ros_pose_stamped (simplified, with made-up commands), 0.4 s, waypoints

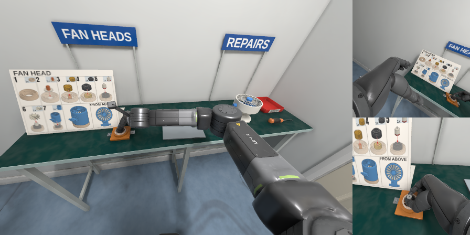R 643 23 53, 21 60 -77, 94 -34 0, 3, tips 16 33 124, 16 58 125, 7 45 63, -10 43 56, -22 42 51. L 380 437 285, 58 -64 -50, -80 -56 -22, 96, tips 15 12 123, 21 -106 124, 4 -106 125, -13 -107 122, -28 -104 102. Base. Head -25 32. Camera 153 -35 481, 68 -36 -64, -41 -91 7
right_pose: {position: {x: 0.6431, y: 0.0229, z: 0.0533}, orientation: {x: -0.772, y: -0.539, z: -0.275, w: 0.195}}
right_gripper: {position: 0.0034}
right_thumb: {thumb_x: 0.0155, thumb_y: 0.0330, thumb_z: 0.1236}
right_index: {index_x: 0.0158, index_y: 0.0577, index_z: 0.1254}
right_middle: {middle_x: 0.0067, middle_y: 0.0450, middle_z: 0.0630}
right_ring: {ring_x: -0.0103, ring_y: 0.0429, ring_z: 0.0560}
right_little: {little_x: -0.0220, little_y: 0.0421, little_z: 0.0507}
left_pose: {position: {x: 0.3797, y: 0.4372, z: 0.2846}, orientation: {x: 0.741, y: -0.449, z: 0.479, w: 0.142}}
left_gripper: {position: 0.0960}
left_thumb: {thumb_x: 0.0150, thumb_y: 0.0120, thumb_z: 0.1231}
left_index: {index_x: 0.0211, index_y: -0.1056, index_z: 0.1242}
left_middle: {middle_x: 0.0040, middle_y: -0.1062, middle_z: 0.1253}
left_ring: {ring_x: -0.0126, ring_y: -0.1069, ring_z: 0.1215}
left_little: {little_x: -0.0281, little_y: -0.1044, little_z: 0.1022}
base: {forward: 0.0000, left: 0.0000, turn_left: 0.000}
head: {pan: -0.429, tilt: 0.552}

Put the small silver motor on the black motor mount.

right_pose: {position: {x: 0.6436, y: 0.0230, z: 0.0567}, orientation: {x: -0.772, y: -0.539, z: -0.275, w: 0.195}}
right_gripper: {position: 0.0000}
right_thumb: {thumb_x: 0.0170, thumb_y: 0.0511, thumb_z: 0.1174}
right_index: {index_x: 0.0190, index_y: 0.0386, index_z: 0.1177}
right_middle: {middle_x: 0.0067, middle_y: 0.0451, middle_z: 0.0630}
right_ring: {ring_x: -0.0105, ring_y: 0.0432, ring_z: 0.0560}
right_little: {little_x: -0.0216, little_y: 0.0421, little_z: 0.0506}
left_pose: {position: {x: 0.3797, y: 0.4374, z: 0.2846}, orientation: {x: 0.741, y: -0.448, z: 0.479, w: 0.143}}
base: {forward: 0.0000, left: -0.0001, turn_left: 0.000}
